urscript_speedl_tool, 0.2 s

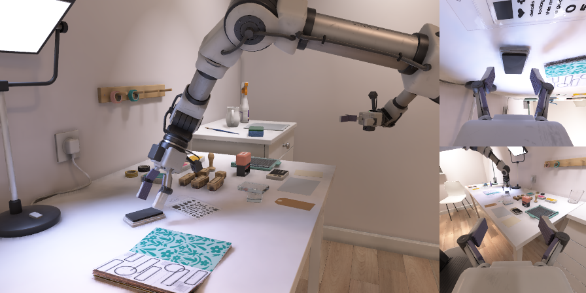R 498 173 1267, -85 0 -53, -53 0 85, 96. L -166 296 767, -39 87 -30, 62 0 -78, 69. Camera 1090, 0 21 98, 100 0 0

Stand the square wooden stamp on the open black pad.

speedl(in_tool([0.000, 0.000, 0.000, 0.00, 0.00, 0.00]), a=5) # right
rq_move(0) # right
speedl(in_tool([0.019, -0.062, -0.139, 0.37, -0.02, 0.71]), a=5) # left
rq_move(88) # left
